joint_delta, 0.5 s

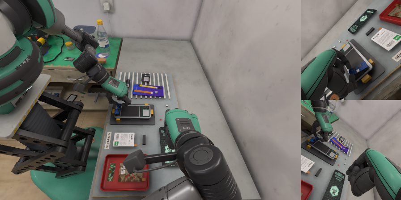R joints 60 40 -35 84 103 -86 -59, 535 -144 182, -1 25 -97, 1 97 25, 0, tips 21 44 80, 18 48 125, 6 44 74, -10 40 66, -22 39 60. L joints 31 39 -58 139 9 -91 58, 363 49 56, 1 -1 -100, -98 18 -2, 6, tips 18 -31 107, 18 -61 108, 7 -44 65, -10 -42 58, -22 -41 52. Torso joints 218. Base. Camera 457 -335 538, 6 65 -75, 100 -2 6

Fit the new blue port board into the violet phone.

R501500500500500500501500t501500500i499500500m500500500r500500500l500500500 L482455465486404413604494t500497498i500505498m500500500r500500500l500500501 B500500500
